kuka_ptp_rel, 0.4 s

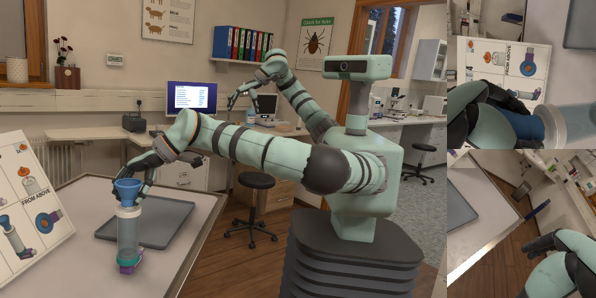R joints 126 74 -71 119 -117 112 -142, 381 -138 322, 0 0 -100, 100 0 0, 81, tips 13 -10 103, 18 89 104, 3 90 105. L joints 88 81 -72 90 87 -74 26, 599 417 177, 17 52 -84, -94 34 2, 28, tips 13 -18 104, 18 -59 105, 4 -58 105. Torso joints 297. Base. Camera 364 1076 471, 6 -97 -24, -99 -8 9

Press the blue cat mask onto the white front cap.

L: GRIP(46.3)
L: SET_thumb({thumb_x -0.1, thumb_y 11.2, thumb_z 0.1})
L: SET_index({index_x 0.2, index_y -11.3, index_z -0.1})
L: SET_middle({middle_x 0.0, middle_y -12.3, middle_z 0.0})
